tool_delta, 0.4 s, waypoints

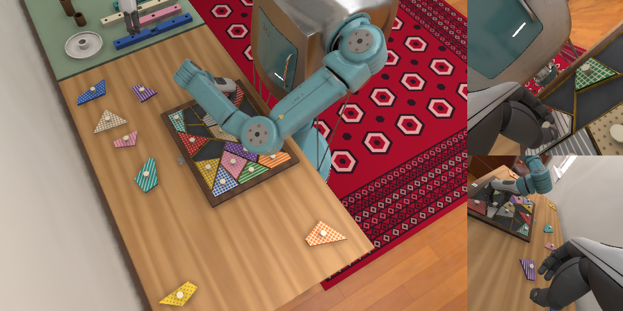R -323 804 920, 0 100 0, 7 0 -100, 25, tips 15 27 124, 21 67 125, 4 66 125. L -38 948 712, 0 100 0, -83 0 -55, 7, tips 15 -35 124, 21 -56 125, 4 -58 126. Base. Camera 986, -1 88 48, 100 1 0

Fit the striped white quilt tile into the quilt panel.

R500500500500500500501t500500500i500500500m500500500 L500500507500500500502t500502500i500498500m500499500 B500500500
